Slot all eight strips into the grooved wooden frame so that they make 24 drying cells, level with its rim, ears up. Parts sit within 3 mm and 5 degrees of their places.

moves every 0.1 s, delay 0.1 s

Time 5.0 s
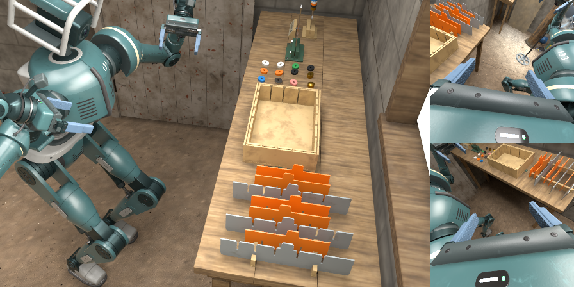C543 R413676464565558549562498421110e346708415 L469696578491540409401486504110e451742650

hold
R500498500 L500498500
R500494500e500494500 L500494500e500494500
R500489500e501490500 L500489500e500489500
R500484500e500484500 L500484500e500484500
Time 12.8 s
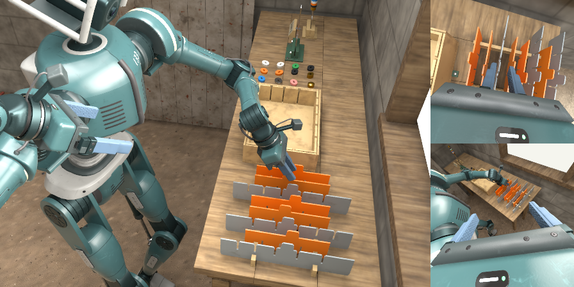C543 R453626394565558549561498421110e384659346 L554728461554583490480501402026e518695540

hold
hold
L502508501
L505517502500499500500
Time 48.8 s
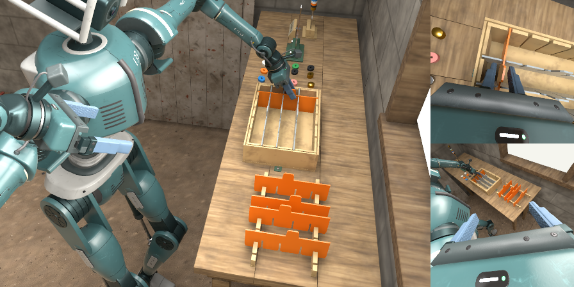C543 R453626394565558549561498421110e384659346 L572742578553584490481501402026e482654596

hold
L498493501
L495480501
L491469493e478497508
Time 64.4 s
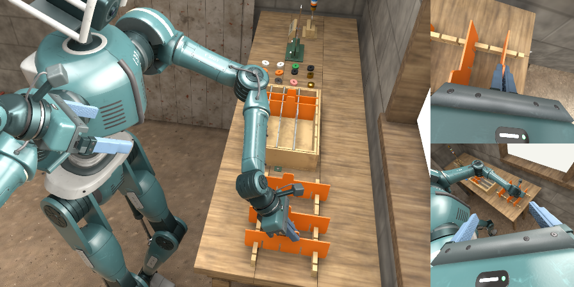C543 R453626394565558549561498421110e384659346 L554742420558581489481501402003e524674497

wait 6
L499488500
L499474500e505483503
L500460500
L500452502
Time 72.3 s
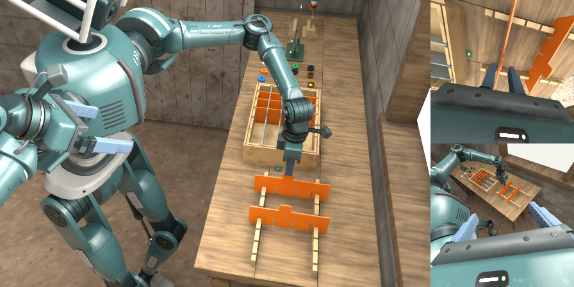C543 R453626394565558549561498421110e384658346 L554733472501600501481501402026e530659540

L501521501e500506497
L501522500500500499490
L500519500
L500514501
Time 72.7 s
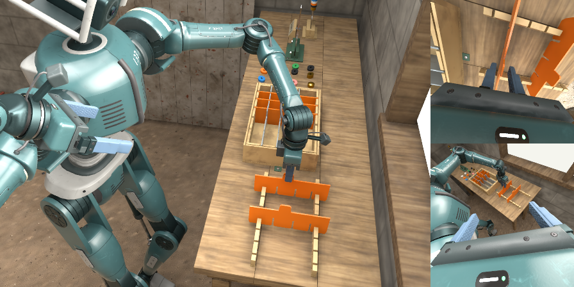C543 R453626394565558549561498421110e384659346 L555742473501600501481501402019e530662538

L500507500
L500503500
hold
L500500500500500500484
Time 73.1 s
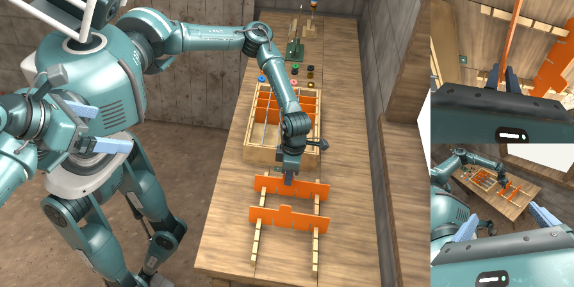C543 R453626394565558549561498421110e384659346 L555745473501600501481501402016e530663538

hold
hold
hold
hold
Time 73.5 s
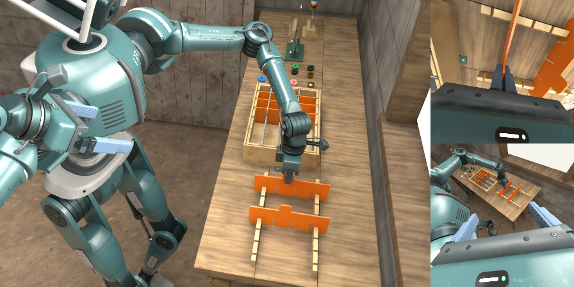C543 R453626394565558549561498421110e384659346 L555745473501600501481501402003e530663538

hold
L500489500
L500476500
L500463500
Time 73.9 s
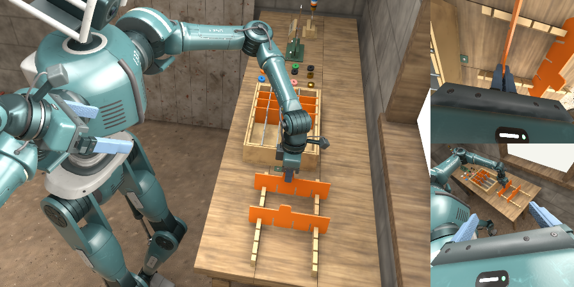C543 R453626394565558549561498421110e384659346 L555740473501600501481501402003e530661539

L500454502500501500500
L501451507500505500500
L501454513500512500500
L501467517500526501500
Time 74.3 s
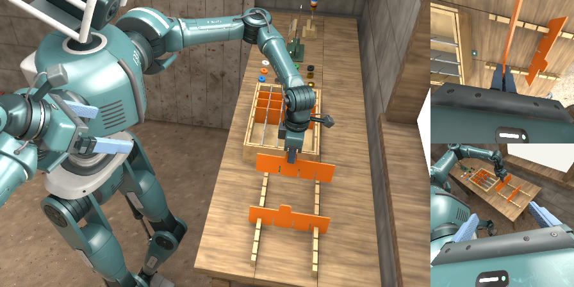C543 R453626394565558549561498421110e384659346 L555720476502600500473501404003e529653545

L502481520500540501500e494489517
L503491522500547500500
L502494522500548500500
L502497522500548500500
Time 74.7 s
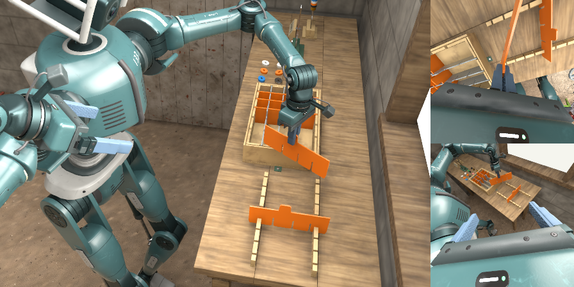C543 R453626394565558549561498421110e384658346 L556714485500600500419500441003e526650553

L502499522500548500500
L502500522500548500500
L502500522500548500500
L502500522500548500500e492500515
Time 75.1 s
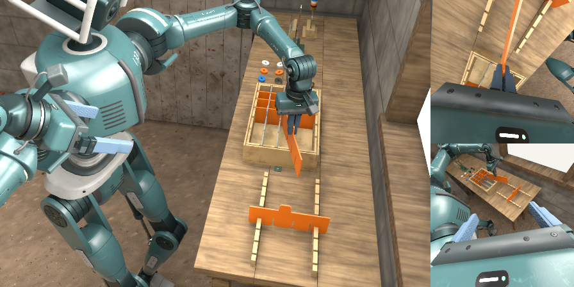C543 R453626394565558549561498421110e384658346 L556713495500600500400500509003e522651561

L502499522500548500500e491498515
L502499522500548500500e491499515
L502500522501548500500e491501514
L502500522501548500500e491500513
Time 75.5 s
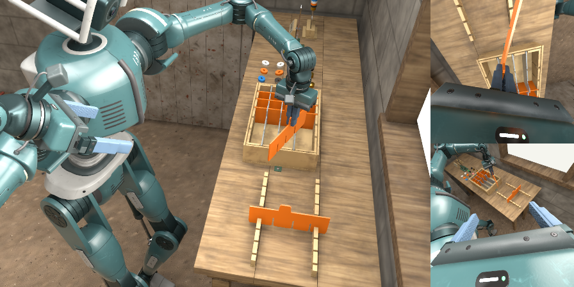C543 R453626394565558549561498421110e384658346 L557713504500600500431499573003e518651567

L502500522500548500500
L503500522500548500500
L503502524501546500500
L503508529501536500500
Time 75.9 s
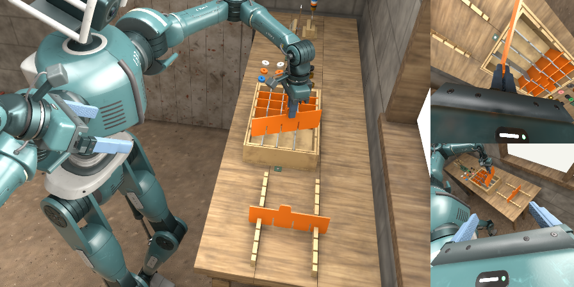C543 R453626394565558549561498421110e384658346 L558714514500600501496499600003e514652573

L503514532500524500500
L502519524500512500500
L501519512500504500500
L501512503
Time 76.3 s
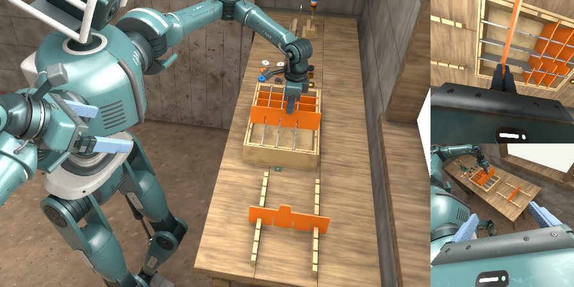C543 R453626395565558549561498421110e384658346 L559721525500600501519499598003e509654578

hold
hold
hold
L499505500
L499510500499500500500
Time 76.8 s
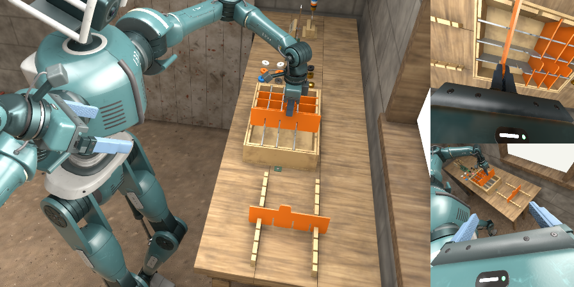C543 R453626394565558549561498421110e384658346 L559722525500600501519499598003e509655578

L500512500
L501512500
L500513499
L500514499
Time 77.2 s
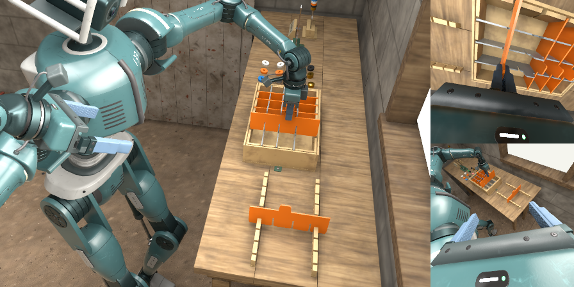C543 R453626394565558549561498421110e384658346 L559728525500600501519499598003e510656577

L500518500
L500523500e504502496
L500524500
L500523500
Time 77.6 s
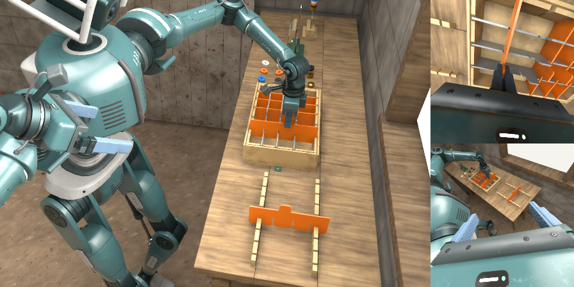C543 R453626394565558549561498421110e384658346 L559737525500600501519499598003e512657576

L500520500
L500514500
L500507500
L500502500
